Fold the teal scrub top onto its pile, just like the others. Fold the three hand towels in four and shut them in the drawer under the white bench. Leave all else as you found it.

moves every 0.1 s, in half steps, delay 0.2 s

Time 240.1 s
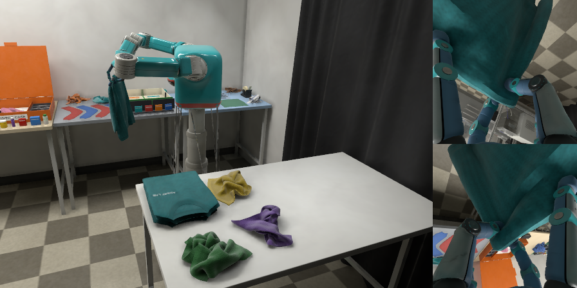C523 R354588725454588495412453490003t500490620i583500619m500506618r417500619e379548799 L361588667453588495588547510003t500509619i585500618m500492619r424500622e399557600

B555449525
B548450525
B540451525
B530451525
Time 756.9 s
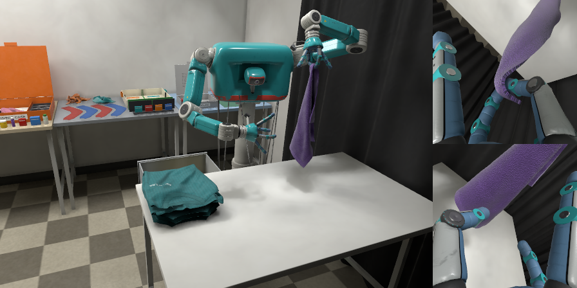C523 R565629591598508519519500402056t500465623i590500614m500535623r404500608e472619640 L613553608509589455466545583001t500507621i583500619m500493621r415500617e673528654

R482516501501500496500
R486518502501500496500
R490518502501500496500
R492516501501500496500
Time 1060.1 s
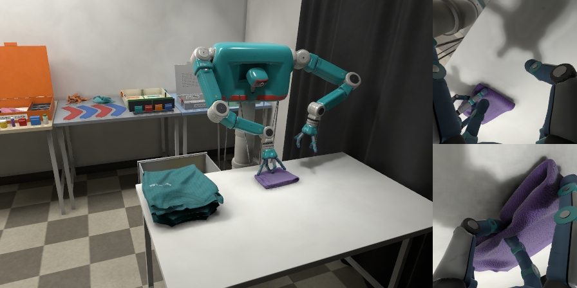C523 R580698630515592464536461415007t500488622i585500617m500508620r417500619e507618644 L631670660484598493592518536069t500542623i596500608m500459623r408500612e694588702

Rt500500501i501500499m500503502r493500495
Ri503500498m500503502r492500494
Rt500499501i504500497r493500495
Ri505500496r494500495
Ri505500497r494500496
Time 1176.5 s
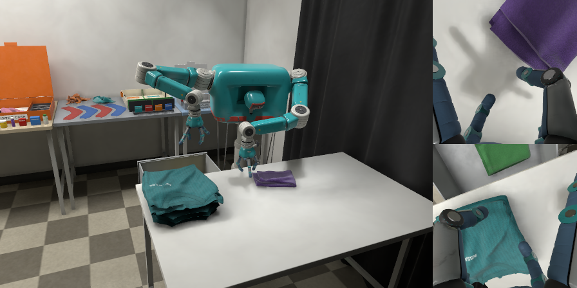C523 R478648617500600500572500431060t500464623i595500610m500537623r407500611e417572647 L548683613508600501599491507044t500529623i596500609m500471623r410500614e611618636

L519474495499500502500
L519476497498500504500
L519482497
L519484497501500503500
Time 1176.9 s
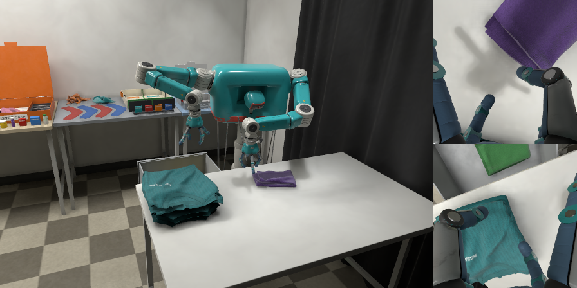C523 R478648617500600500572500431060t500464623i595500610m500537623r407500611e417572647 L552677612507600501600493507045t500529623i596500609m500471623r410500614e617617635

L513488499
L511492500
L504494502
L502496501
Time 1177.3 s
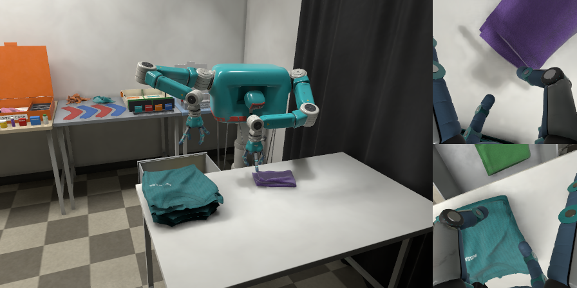C523 R478648617500600500572500431060t500464623i595500610m500537623r407500611e417572647 L555675611505600501600495507045t500529623i596500609m500471623r410500614e621616634

hold
hold
Rt500497500m500503500 L509492504500498500500t500503500m500497500
L521486507499496502500
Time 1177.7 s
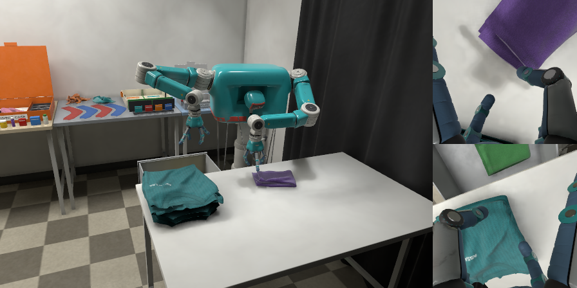C523 R478648617500600500572500431060t500464623i595500610m500537623r407500611e417572647 L556675611505600501600495507045t500529623i596500609m500471623r410500614e621616634

R504498502500498500500 L535480509499494502500t500502500
R506498502500496500500 L547476512499492502500
R508498501500494500500 L556470516499488502500
R513500501500494500500 L564468517499488502500
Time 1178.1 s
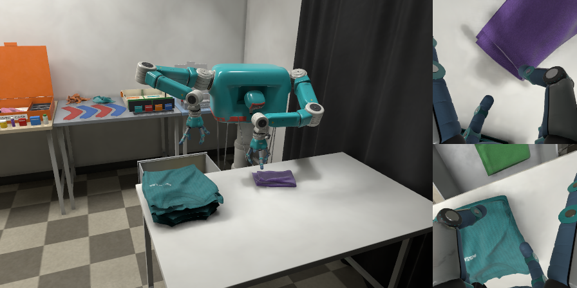C523 R479648617500600500574500432065t500461623i595500610m500539623r407500611e417573646 L564670613503600501599497512050t500532623i596500609m500468623r410500614e629615635

R516500503499496502500 L569468517501488503500
R520500504499496502500 L570470515500488504500
R523500503500494500500 L570474515501488503500e574486519
R525502502500494500500t500496500m500504500e512502477 L572476516499486502500t500504500m500496500
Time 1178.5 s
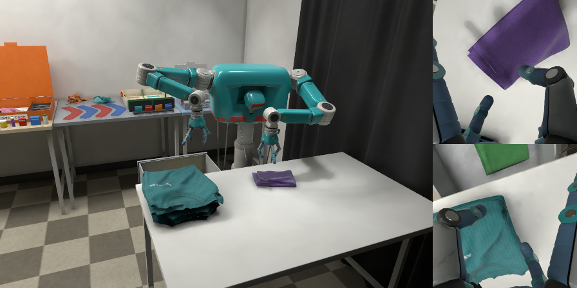C523 R482648617499600500576501435065t500461623i595500610m500539623r407500611e419574643 L577665616501600501598499520050t500532623i596500609m500468623r410500614e645614638

R528502501498492499500t500495500m500505500 L572480516499484502500t500505500m500495500
R532502501498488499500 L573482517500482500500
R541506501500486500500 L574484515502480501500
R549510497500484500500 L572484514502478501500
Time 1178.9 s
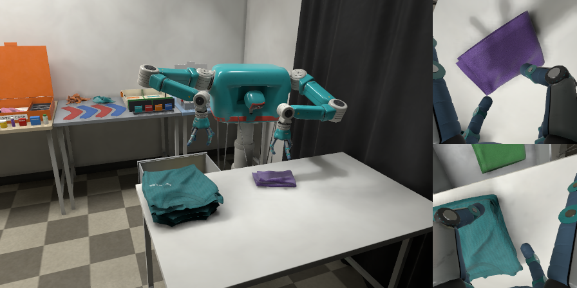C523 R488649617500600500580500440073t500457623i595500610m500543623r407500611e422575637 L592661619500600500595500532058t500536623i596500609m500464623r410500614e660611644

R560512498500484500500 L573486512500476500500
R567514496500484500500 L573488512500478500500
R570514495500484500500 L571490513501478498500
R571516496500484500500 L569490513501478498500
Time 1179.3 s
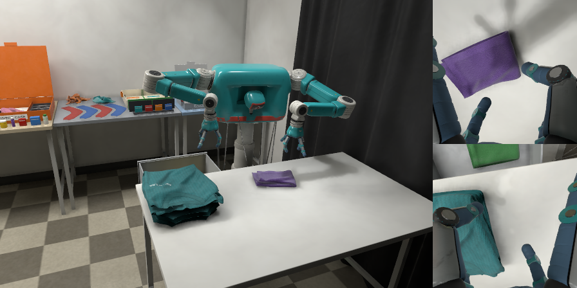C523 R501652616500600500586500450074t500456623i595500610m500544623r407500611e432581626 L608658622499600500588501547060t500537623i596500609m500463623r410500614e674609653

R573516497500484500500 L563490510500478500500
R575516498500484500500t500496500m500504500e572518455 L561492509500478500500
R572516499498484499500t500494500m500506500 L556494511500478500500
R572518499498484499500 L552496510498478499500
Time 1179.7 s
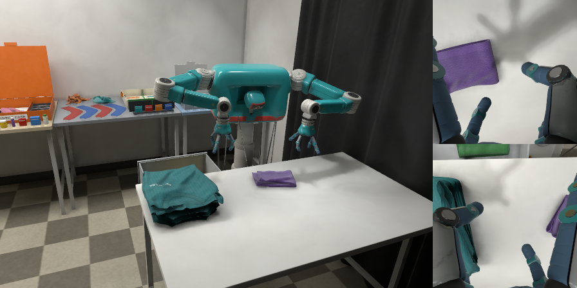C523 R516656615499600500592501460076t500455623i595500610m500544623r407500611e447586616 L622657624499600500579500561060t500537623i596500609m500463623r410500614e683605663

R572518499500484500500 L547498507498480499500
R572518501500484500500 L542498508496480498500
R572518501500486500500 L540498509496480498500
R572518501501486498500 L538498508496480500500
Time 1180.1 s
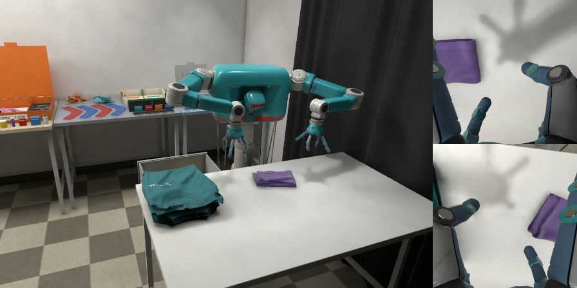C523 R532661615499600500596501472086t500450623i595500610m500549623r407500611e463591610 L633657626500600499569501572060t500537623i596500609m500463623r410500614e689602672

R574518502499484497500 L537498505496480500500
R571520503498484499500 L534498506496480498500
R571522503500486500500 L533496505496480498500
R571522503500486500500 L531498505496480498500
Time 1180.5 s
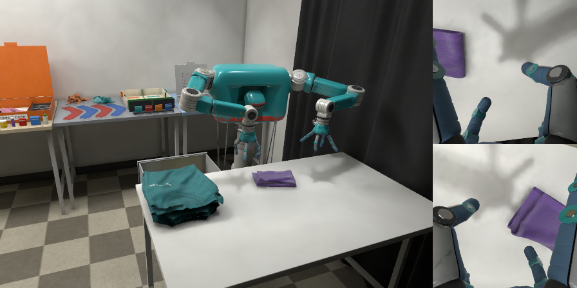C523 R548665615500600500598500483086t500450623i595500610m500550623r407500611e478596608 L641657627501600496557503582060t500537623i596500609m500463623r410500614e693599679

R571524503498484499500 L530498506496480500500
R570526504498484499500 L529498508496480500500
R568528504500486500500e571516513 L529498508496482500500
R567530505500488500500 L528496506496482498500
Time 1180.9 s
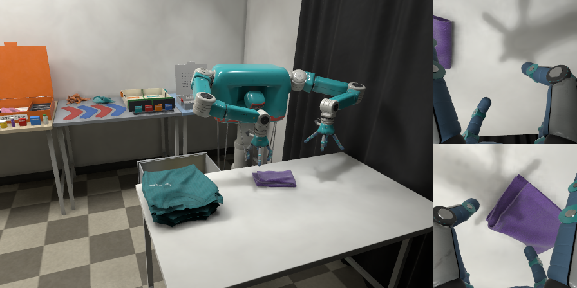C523 R563671615499600500600501494086t500450623i595500610m500550623r407500611e494600609 L647657628502600493544505590060t500537623i596500609m500463623r410500614e696597685

R566536505498488499500 L527498508496482500500
R560540507499490497500 L525498507494482499500
R552538505499492497500 L523498508494486499500
R544532504500492500500 L517496505496488500500
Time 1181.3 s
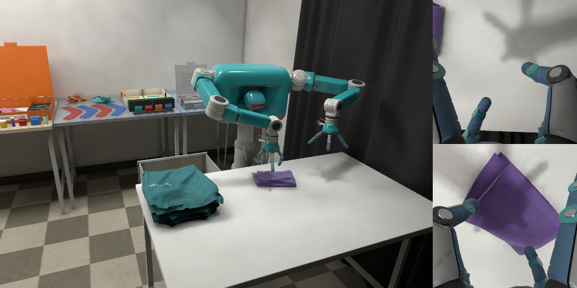C523 R579680616500600500600500503086t500450623i595500610m500550623r407500611e509605614 L654657629504599489531509595060t500537623i596500609m500463623r410500614e697594690

R533526504500494500500 L514498504498490499500
R523518503498496499500 L510498502498492499500
R510508502
R504500502
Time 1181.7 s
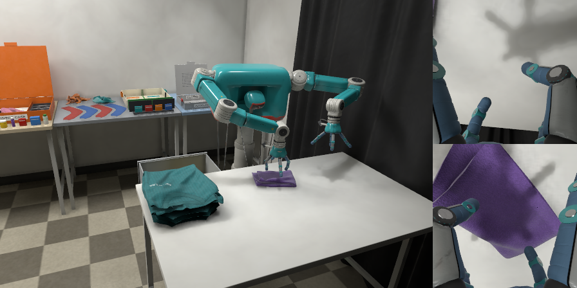C523 R585686616500600500600500507086t500450623i595500610m500550623r407500611e517610618 L657657630505599488524511596060t500537623i596500609m500463623r410500614e698592693

hold
hold
R499506502
R499516502
R499520502
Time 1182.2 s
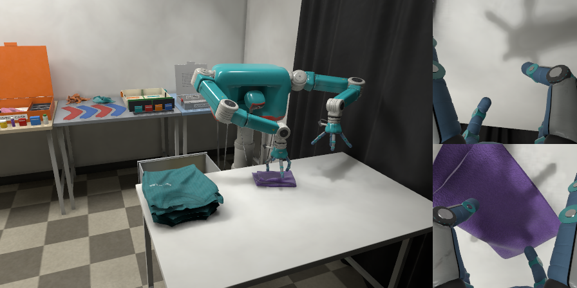C523 R585687616500600500600500507086t500450623i595500610m500550623r407500611e517610619 L657657630505599488524511596060t500537623i596500609m500463623r410500614e698592693

R500520500
R500520500
R499520502
R499520502
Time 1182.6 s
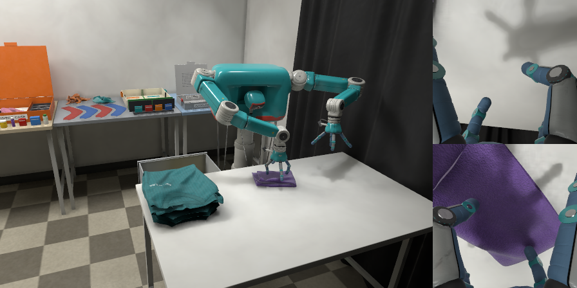C523 R585692616500600500600500507086t500450623i595500610m500550623r407500611e518613621 L657657630505599488524511596060t500537623i596500609m500463623r410500614e698592693

R499520502
hold
hold
R499498502
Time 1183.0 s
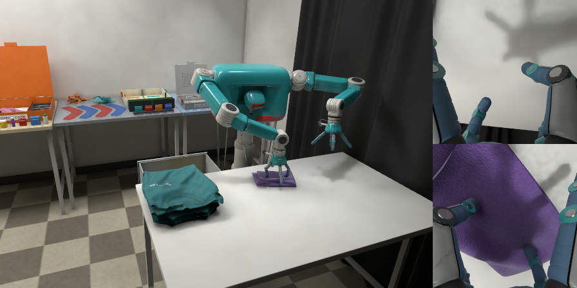C523 R585696616500600500600500507086t500450623i595500610m500550623r407500611e519616622 L657657630505599488524511596060t500537623i596500609m500463623r410500614e698592693

R497498503500502500500
R494498504500504500500
R491498505500506500500
R489498506500506500500
R486498507500508500500
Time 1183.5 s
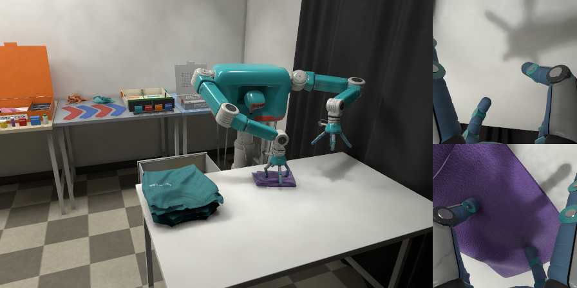C523 R585696617500600500600500505086t500450623i595500610m500550623r407500611e518616621 L657657630505599488524511596060t500537623i596500609m500463623r410500614e698592693

R484498506500508500500
R486498507500508500500e491494492
R489498506500508500500m500499500
R487498505500508500500
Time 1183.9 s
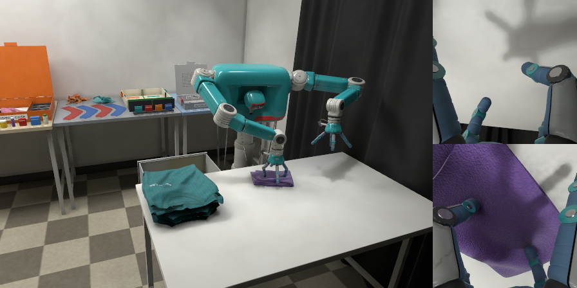C523 R582696618500600500600500500086t500450623i595500610m500550623r407500611e515615620 L657657630505599488524511596060t500537623i596500609m500463623r410500614e698592693

R486498507502508501500
R486498507502508501500
R489498506500506500500
R489498504500506500500
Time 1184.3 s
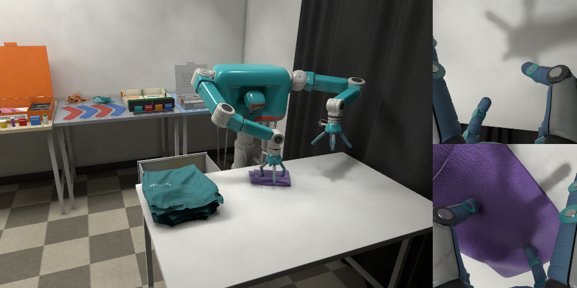C523 R579696619500600500600500493086t500451623i595500610m500550623r407500611e512615618 L657657630505599488524511596060t500537623i596500609m500463623r410500614e698592693

R493498506500504500500
R494498504
R497498503500502500500
hold
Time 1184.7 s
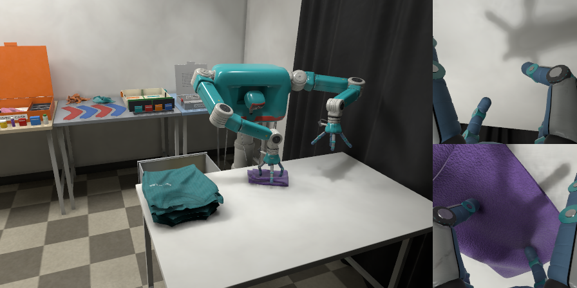C523 R577696620500600500600500490086t500451623i595500610m500550623r407500611e511615618 L657657630505599488524511596060t500537623i596500609m500463623r410500614e698592693

hold
R497498501
R494498504500502500500
R489498504500506500500
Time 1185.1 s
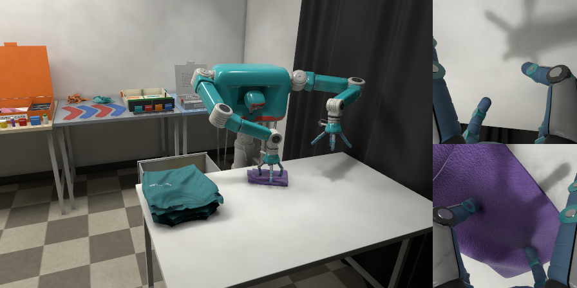C523 R577696620500600500599500489086t500451623i595500610m500550623r407500611e510615618 L657657630505599488524511596060t500537623i596500609m500463623r410500614e698592693

R486498507500508500500m500498500
R483498508500510500500
R483498510500510500500
R483498508500510500500t500499500
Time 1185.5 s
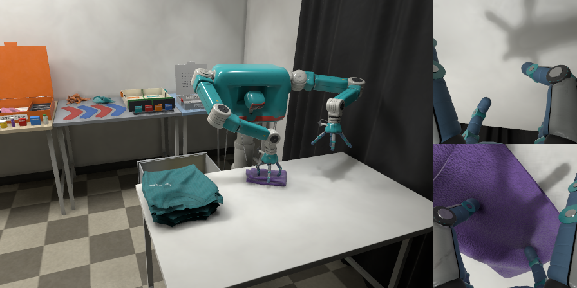C523 R574696621500600500599500484086t500451623i595500610m500549623r407500611e508615617 L657657630505599488524511596060t500537623i596500609m500463623r410500614e698592693

R483498508500512500500
R481498509500512500500m500499500
R481498509500510500500
R481498509500510500500
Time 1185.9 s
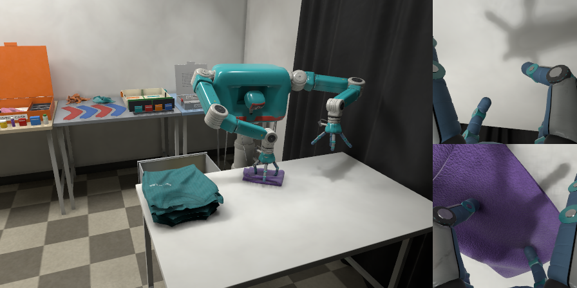C523 R570696623500600500597500476086t500450623i595500610m500549623r407500611e504616616 L657657630505599488524511596060t500537623i596500609m500463623r410500614e698592693

R482498507500512500500
R481498509500512500500m500500501
R481498509499510502500
R481498509499510502500
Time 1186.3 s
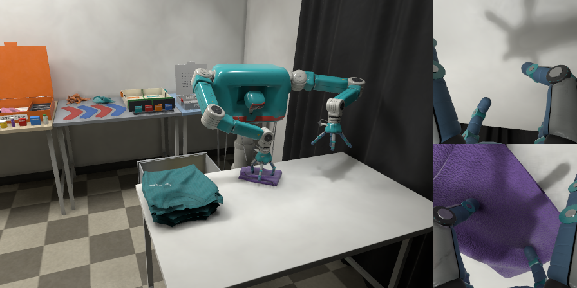C523 R567696624500600500595500468086t500450623i595500610m500549623r407500611e500616615 L657657630505599488524511596060t500537623i596500609m500463623r410500614e698592693

R483498508500512500500
R482498507500512500500t500502500i501500499m500496500
R481498509500510500500t500507500i499500501m500491499r499500499
R483498510500510500500t500509500i496500504m500487499r502500502
